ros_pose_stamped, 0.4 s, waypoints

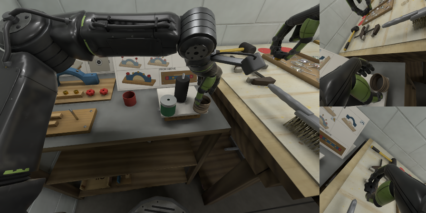R 543 -332 169, -1 -1 -100, 98 22 -1, 27, tips 15 24 124, 24 67 125, 7 65 125, -10 43 55, -22 42 50. L 430 -101 61, 0 0 -100, -81 59 0, 63, tips 15 -8 124, 21 -87 126, 4 -85 126, -12 -82 122, -28 -84 109. Base. Head 7 45. Camera 103 8 320, 71 9 -70, 12 -99 0
right_pose: {position: {x: 0.5435, y: -0.3319, z: 0.1694}, orientation: {x: -0.625, y: -0.781, z: 0.005, w: 0.002}}
right_gripper: {position: 0.0270}
right_thumb: {thumb_x: 0.0146, thumb_y: 0.0240, thumb_z: 0.1245}
right_index: {index_x: 0.0243, index_y: 0.0668, index_z: 0.1254}
right_middle: {middle_x: 0.0065, middle_y: 0.0653, middle_z: 0.1252}
right_ring: {ring_x: -0.0100, ring_y: 0.0430, ring_z: 0.0554}
right_little: {little_x: -0.0222, little_y: 0.0416, little_z: 0.0505}
left_pose: {position: {x: 0.4303, y: -0.1008, z: 0.0614}, orientation: {x: -0.453, y: 0.891, z: 0.000, w: 0.002}}
left_gripper: {position: 0.0628}
left_thumb: {thumb_x: 0.0153, thumb_y: -0.0081, thumb_z: 0.1244}
left_index: {index_x: 0.0214, index_y: -0.0868, index_z: 0.1257}
left_middle: {middle_x: 0.0037, middle_y: -0.0852, middle_z: 0.1256}
left_ring: {ring_x: -0.0125, ring_y: -0.0824, ring_z: 0.1225}
left_little: {little_x: -0.0281, little_y: -0.0841, little_z: 0.1093}
base: {forward: 0.0000, left: 0.0000, turn_left: 0.000}
head: {pan: 0.120, tilt: 0.777}

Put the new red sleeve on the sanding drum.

right_pose: {position: {x: 0.5430, y: -0.3320, z: 0.1697}, orientation: {x: -0.625, y: -0.781, z: 0.005, w: 0.002}}
right_gripper: {position: 0.0120}
right_thumb: {thumb_x: 0.0163, thumb_y: 0.0392, thumb_z: 0.1212}
right_index: {index_x: 0.0226, index_y: 0.0582, index_z: 0.1236}
right_middle: {middle_x: 0.0065, middle_y: 0.0595, middle_z: 0.1233}
right_ring: {ring_x: -0.0102, ring_y: 0.0432, ring_z: 0.0552}
right_little: {little_x: -0.0219, little_y: 0.0416, little_z: 0.0504}
left_pose: {position: {x: 0.4410, y: -0.0811, z: 0.1350}, orientation: {x: -0.549, y: 0.836, z: 0.001, w: 0.002}}
left_gripper: {position: 0.0960}
left_thumb: {thumb_x: 0.0153, thumb_y: 0.0115, thumb_z: 0.1230}
left_index: {index_x: 0.0213, index_y: -0.1065, index_z: 0.1236}
left_middle: {middle_x: 0.0037, middle_y: -0.1067, middle_z: 0.1247}
left_ring: {ring_x: -0.0125, ring_y: -0.1064, ring_z: 0.1215}
left_little: {little_x: -0.0280, little_y: -0.1040, little_z: 0.1024}
base: {forward: -0.0001, left: -0.0001, turn_left: 0.000}
